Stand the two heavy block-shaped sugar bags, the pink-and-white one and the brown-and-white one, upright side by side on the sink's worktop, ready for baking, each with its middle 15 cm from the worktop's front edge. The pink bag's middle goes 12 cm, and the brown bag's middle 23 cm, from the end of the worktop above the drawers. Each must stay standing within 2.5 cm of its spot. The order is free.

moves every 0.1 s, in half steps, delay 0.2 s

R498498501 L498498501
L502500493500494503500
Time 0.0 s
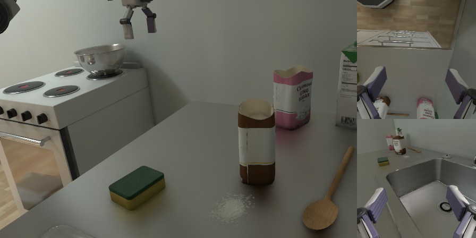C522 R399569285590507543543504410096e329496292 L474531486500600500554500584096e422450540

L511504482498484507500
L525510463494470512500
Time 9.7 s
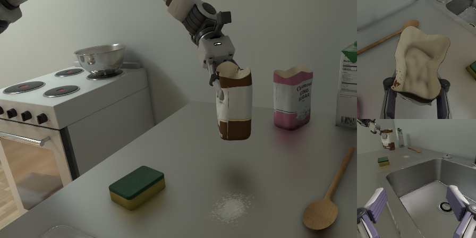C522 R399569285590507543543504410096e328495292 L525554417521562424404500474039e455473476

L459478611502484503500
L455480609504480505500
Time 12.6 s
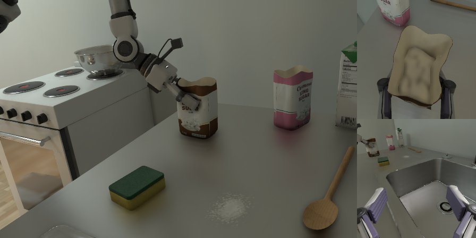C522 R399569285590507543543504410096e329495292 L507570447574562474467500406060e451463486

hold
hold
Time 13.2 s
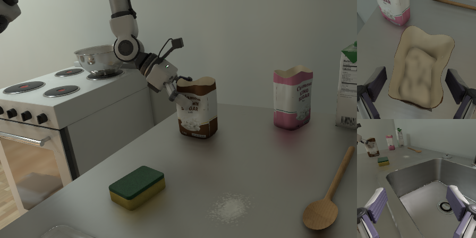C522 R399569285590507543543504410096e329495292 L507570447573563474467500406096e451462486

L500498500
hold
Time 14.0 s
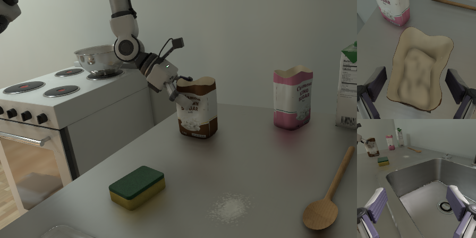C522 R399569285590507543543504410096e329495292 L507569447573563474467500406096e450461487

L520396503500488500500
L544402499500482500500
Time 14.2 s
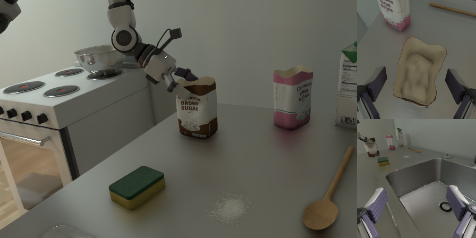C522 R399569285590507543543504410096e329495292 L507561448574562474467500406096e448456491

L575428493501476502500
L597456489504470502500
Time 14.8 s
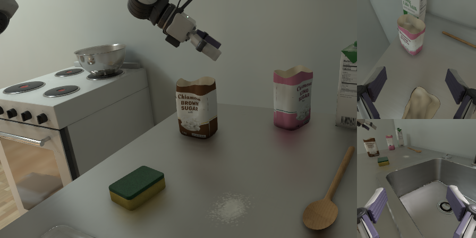C522 R399569285590507543543504410096e329495292 L526541446577563492489501401096e441447481

L604522489500470490500
L597524489499474488500
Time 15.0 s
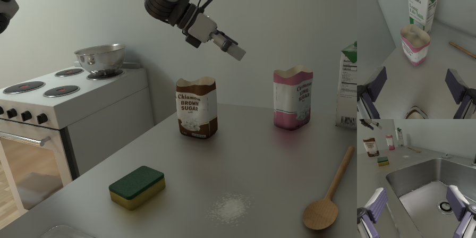C522 R399569285590507543543504410096e329495292 L541542444579562503502502400096e447458468

L576522490499480488500
L554516495498486491500
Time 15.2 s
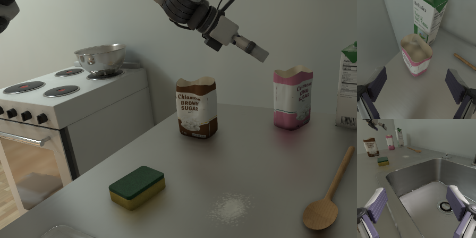C522 R399569285590507543543504410096e329495292 L549544443579560509511502401096e449463465

L526508501
hold
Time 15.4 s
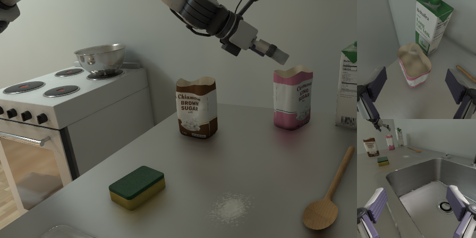C522 R399569285590507543543504410096e329495292 L558546441580558515518501402096e452473460

L496500505
hold
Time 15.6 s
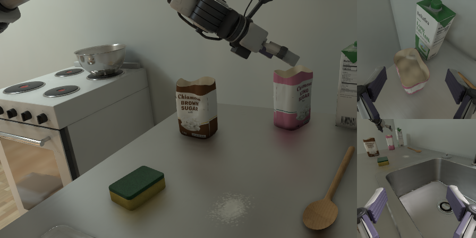C522 R399569285590507543543504410096e329495292 L562547441580557517521500402096e453479458

hold
hold
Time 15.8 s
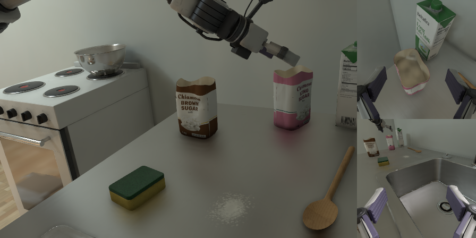C522 R399569285590507543543504410096e329495292 L562547441581556517521500402096e453479458

hold
hold
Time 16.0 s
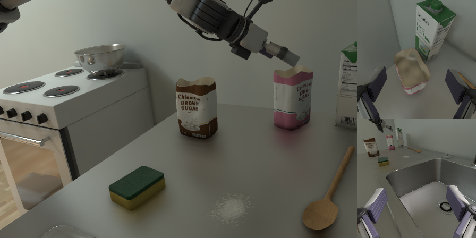C522 R399569285590507543543504410096e329495292 L562548441581556517521500402096e453479458

L494500505
hold
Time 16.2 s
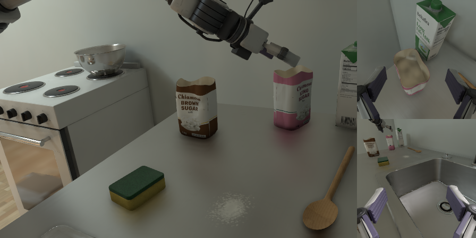C522 R399569285590507543543504410096e329495292 L562548441581556517521500402096e453479458

L496500505
hold
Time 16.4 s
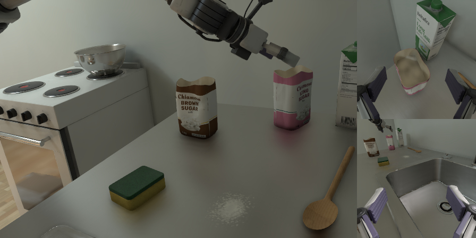C522 R399569285590507543543504410096e329495292 L562548441581556517521500402096e453479458

hold
L504512502500498500500
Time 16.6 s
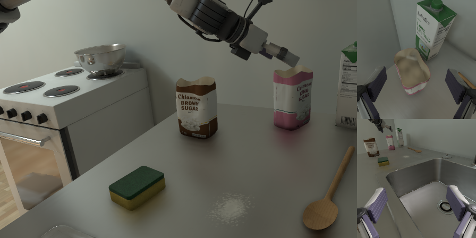C522 R399569285590507543543504410096e329495292 L562548441581556517521500402096e453479458

L512528503
L520550507500498500500
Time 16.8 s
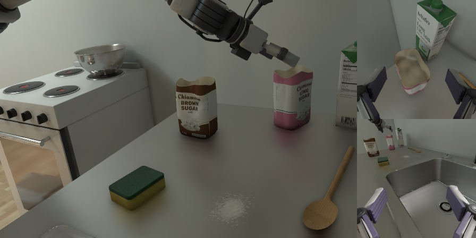C522 R399569285590507543543504410096e329495292 L562548441581556517521500402096e453479458

L524562512499498498500
L523570518499498498500
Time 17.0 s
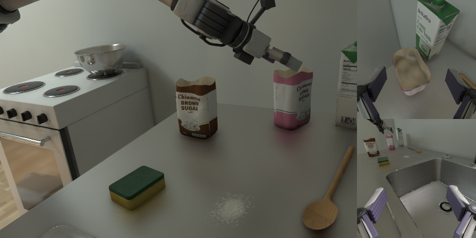C522 R399569285590507543543504410096e329495292 L565553441580557518522500402096e454487457

L520566520
L513554518
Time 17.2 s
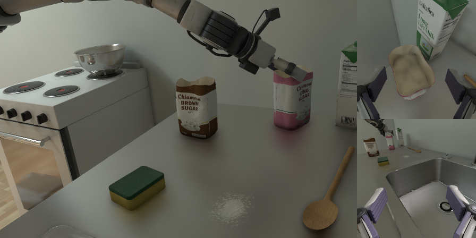C522 R399569285590507543543504410096e329495292 L568561443580557519523500403096e456496457

L507538512500500497460
L500520507502500499460
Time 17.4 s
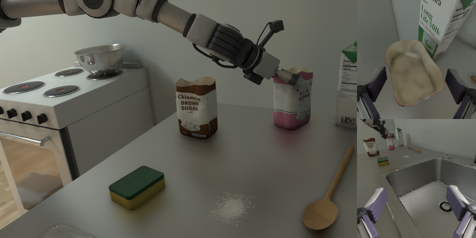C522 R399569285590507543543504410096e329495292 L570567444580557519523500403096e456505457

L496508505500500500460
L495502504499502498460
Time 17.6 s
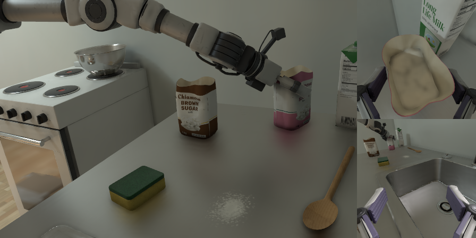C522 R399569285590507543543504410096e329495292 L571569445580556520524500403091e456508457

L494504505500500500490
L494504505500500500490
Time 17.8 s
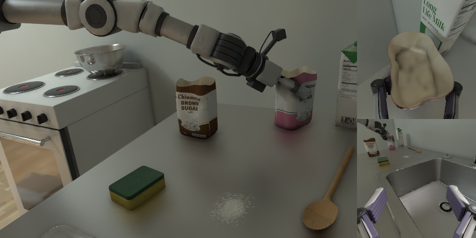C522 R399569285590507543543504410096e329495292 L571569445580556519523500403056e456511457

L495504504500500500490
L495504506500500500490
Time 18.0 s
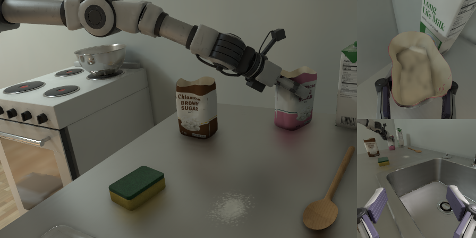C522 R399569285590507543543504410096e329495292 L570569445580556520524500403058e456512457

L495504506500500500490
L495504506498502501490
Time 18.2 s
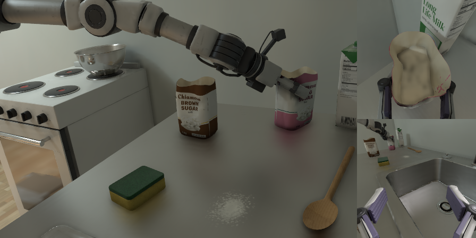C522 R399569285590507543543504410096e329495292 L571569445581556520524500403052e456512457

L494504505498502501490
L495504506500500500490
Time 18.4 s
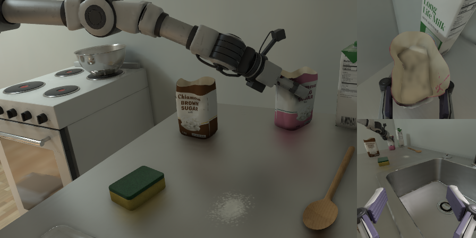C522 R399569285590507543543504410096e329495292 L571569445580556520524500403047e456512457

L496504505500500500490
hold
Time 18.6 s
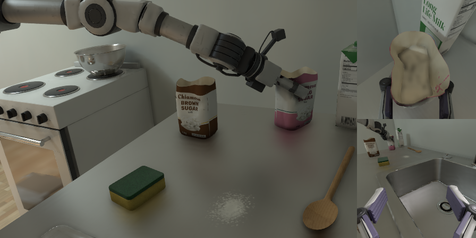C522 R399569285590507543543504410096e329495292 L570569445580556519523500403047e456511457

hold
L494502505499502498490
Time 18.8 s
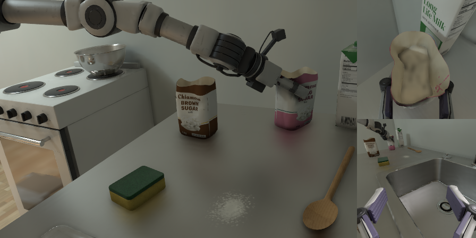C522 R399569285590507543543504410096e329495292 L571569445580556520524500403046e456512457

hold
hold
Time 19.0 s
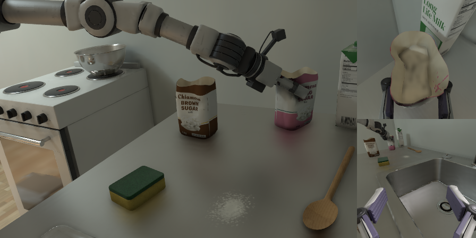C522 R399569285590507543543504410096e329495292 L571569445580556520523500403044e456512457

L496494505
L494484505
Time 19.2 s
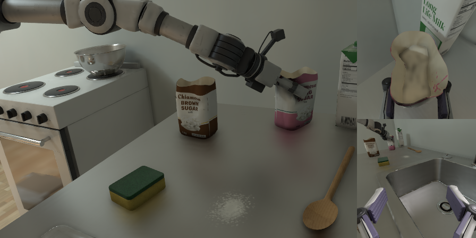C522 R399569285590507543543504410096e329495292 L570569445581556519523500403042e456510457

L489470506500500500500
L485456506500500500490
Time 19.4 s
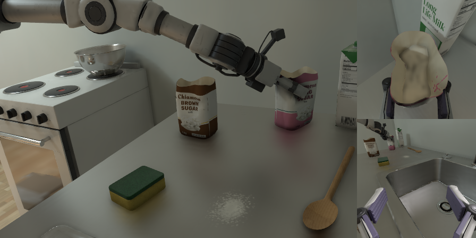C522 R399569285590507543543504410096e329495292 L570569445581556519523500403041e456510457

L480450507
L475456507
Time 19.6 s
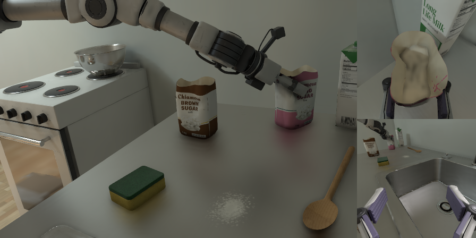C522 R400569285590507543543504410096e329495292 L570567445580556519523500403041e456506457

L478468504
hold
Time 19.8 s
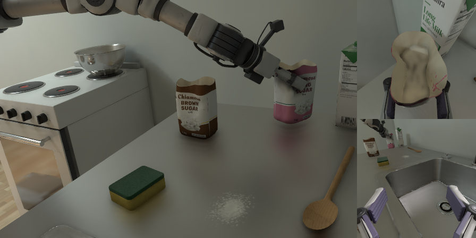C522 R400569285590507543543504410096e329495292 L569563446580556519523500403039e456499458

L492490503500500500504
hold
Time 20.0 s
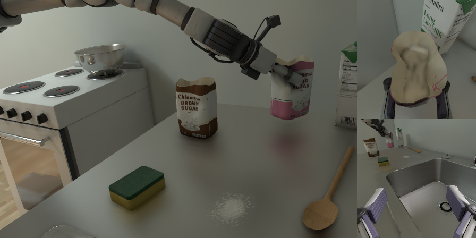C522 R399569285590507543543504410096e328495292 L568561446580556519523500403039e456495458

hold
hold
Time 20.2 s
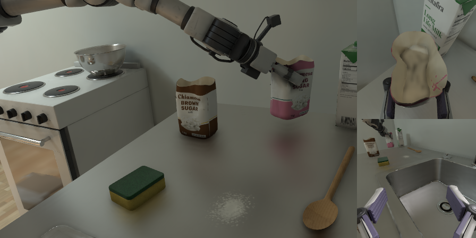C522 R400569285590507543543504410096e328495292 L568561446580557519523500403040e456495458

hold
L491492502500500497500
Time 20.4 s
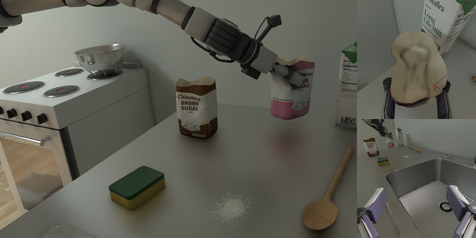C522 R400569285590507543543504410096e328495292 L568561446580557519523500403040e456494459

hold
hold
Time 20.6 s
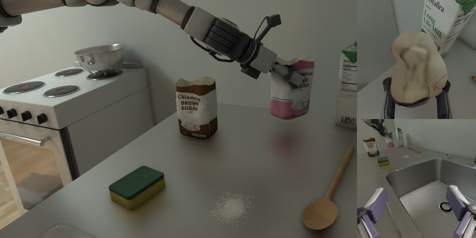C522 R399569285590507543543504410096e328495292 L568561446580557519523500403040e456494459

L491492502
hold
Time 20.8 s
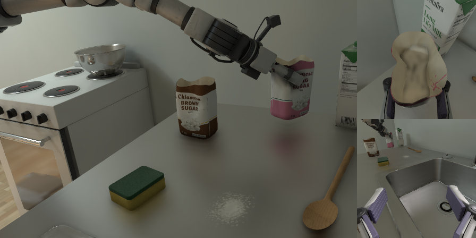C522 R399569285590507543543504410096e328495292 L568561446581556519523500403040e456494459

hold
hold
hold
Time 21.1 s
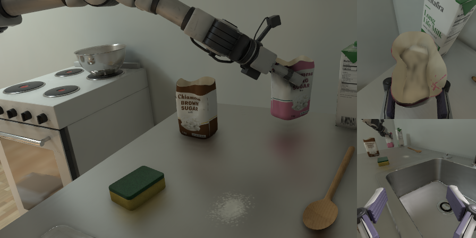C522 R400569285590507543543504410096e328495292 L568561446581556519523500403040e456494458

hold
hold
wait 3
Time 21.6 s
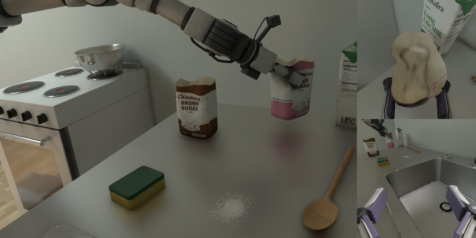C522 R400569285590507543543504410096e328495292 L568561446581556519523500403040e456494458

hold
hold
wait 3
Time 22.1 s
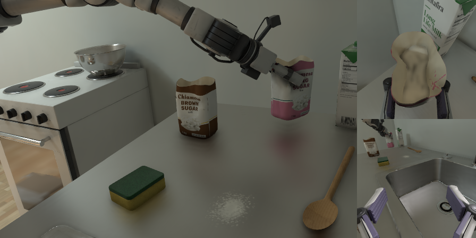C522 R400569285590507543543504410096e328495292 L568561446581556519523500403039e456494458

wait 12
L495486504500506500500
L499480506500514500500
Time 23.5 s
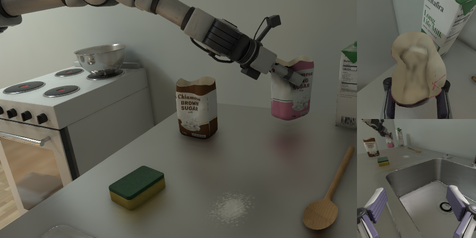C522 R400569285590507543543504410096e328495292 L568561446581556519523500403039e456494458

L504474509500524500500
L505472514500530500500
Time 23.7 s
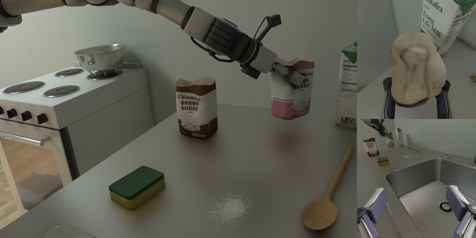C522 R400569285590507543543504410096e328495292 L568560446581556517520500402039e456494459

L503470518499536498500
L499474518499538498500
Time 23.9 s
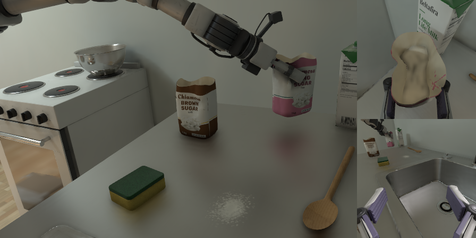C522 R400569285590507543543504410096e328495292 L570558447582557507509501400039e457491464

L492478519500534500500
L486484518498528501500
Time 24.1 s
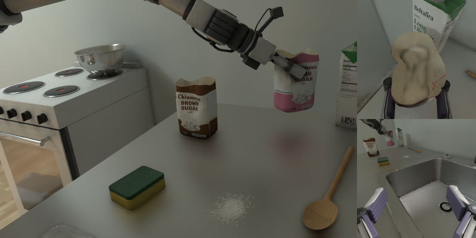C522 R400569285590507543543504410096e328495292 L571557448582557499499501400039e457489466

L482484516499526498500
L479482518500524497500
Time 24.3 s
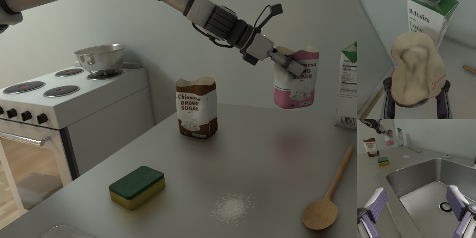C522 R400569285590507543543504410096e328495292 L571555450582557490487501401039e458487471

L473484518499524498500
L467490520499524498500
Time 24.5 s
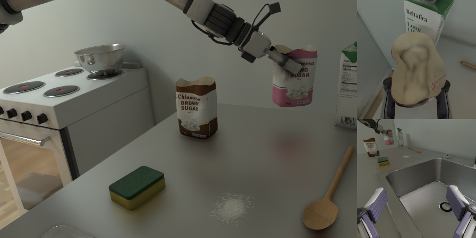C522 R400569285590507543543504410096e329495292 L570554452580557481476501403039e458484477

L455494524499528498500
L437496530499532498500
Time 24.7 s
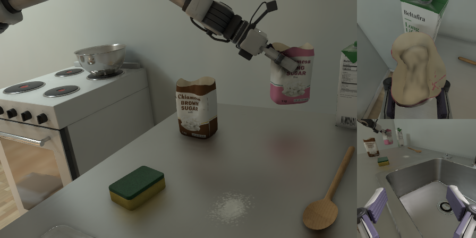C522 R400569285590507543543504410096e329495292 L569554453579557476470500404039e458483479

L415498537499536498500
L397502540500536500500
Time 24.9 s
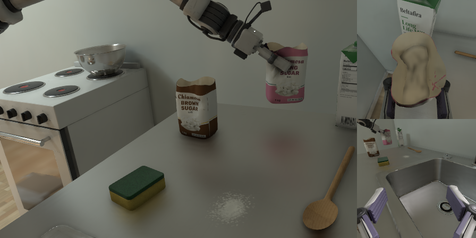C522 R400569285590507543543504410096e329495292 L566554456576556468461501408039e458481484

L386510538500534500500
L385516534498532501500
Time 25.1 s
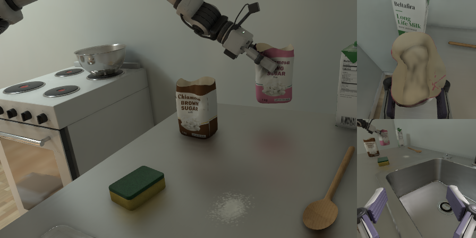C522 R400569285590507544543504410096e329495292 L558554460572556459450501413039e456476493

L386524528498528501500
L391530525498526501500
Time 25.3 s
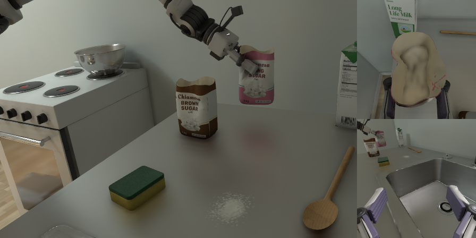C522 R399569285590507544543504410096e329495292 L544556464566556450439501421039e452472509

L403536521498522501500
L421540515498518501500
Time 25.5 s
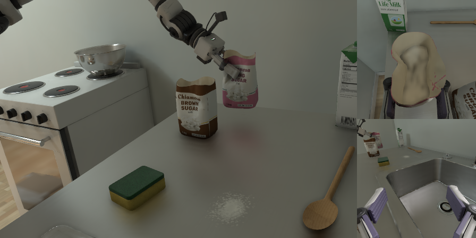C522 R399569285590507543543504410096e329495292 L536559466563556446434501425039e450472515

L444538509501512502500
L468532504501508502500
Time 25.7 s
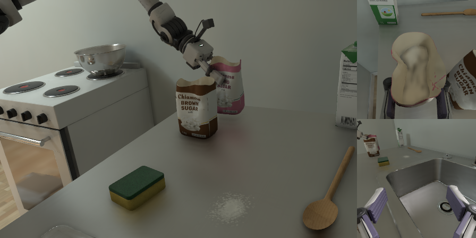C522 R399569285590507543543504410096e329495292 L526564469558556440428500431039e447476526

L484518502500504500500
hold
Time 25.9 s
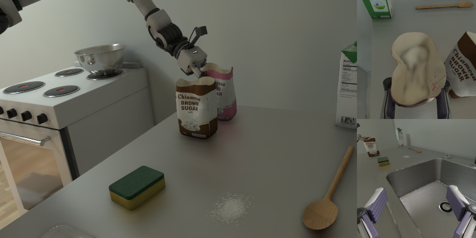C522 R400569285590507543543504410096e329495292 L523568469556556439426500433039e447477527

L493502500
hold
